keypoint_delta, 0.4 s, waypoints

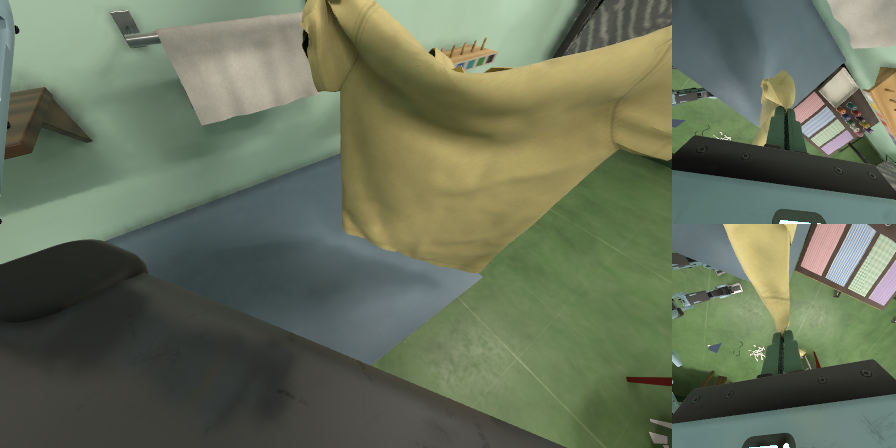R 344 27 233, 1 100 4, 40 -4 92, 4. L 1 30 386, 0 99 11, 42 -10 90, 3. Base. Head 20 52. Camera 518, 0 78 62, 100 0 0

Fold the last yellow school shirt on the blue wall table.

R487502505500500509507497515 L499504524502491528503495538 B500500500 E500499
